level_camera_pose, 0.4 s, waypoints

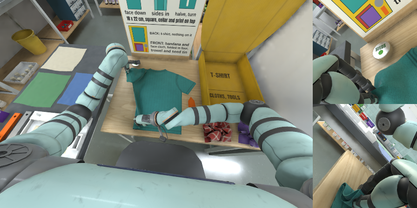R -97 533 159, -34 94 7, -92 -34 19, 0, tips 11 32 106, 18 42 105, 4 42 106. L -175 471 468, 0 100 0, 26 0 -97, 0, tips 12 -31 105, 18 -42 105, 3 -40 104. Base. Head 7 55. Camera 1345, -1 89 46, 100 1 0
R476633290466594507408466519000t500500500i500500500m500500500 L456618367500600500526500403000t500500500i500500500m500500500 B500500500 E500500

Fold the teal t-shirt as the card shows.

Rt503515495i499492496m500494497 L450624366501600500540500408000t505464480i498523487m502510494
